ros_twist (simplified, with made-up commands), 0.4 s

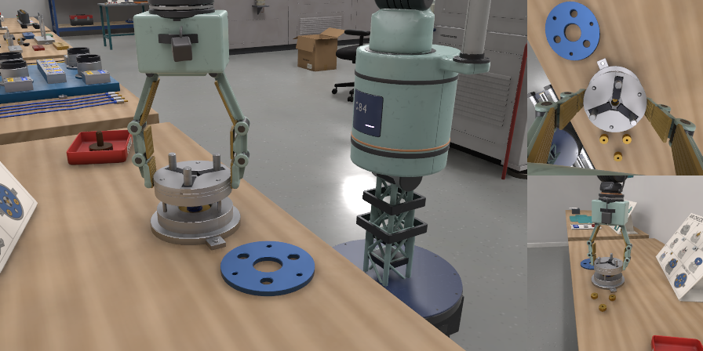R 828 427 936, 0 0 -100, 86 -51 0, 119. Camera 1084 1135 1231, -44 -82 -37, -88 48 -1

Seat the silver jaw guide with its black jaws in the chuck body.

twist: {linear: {x: 0.000, y: -0.001, z: -0.023}, angular: {x: 0.00, y: 0.00, z: 0.00}}
gripper: {position: 0.111}
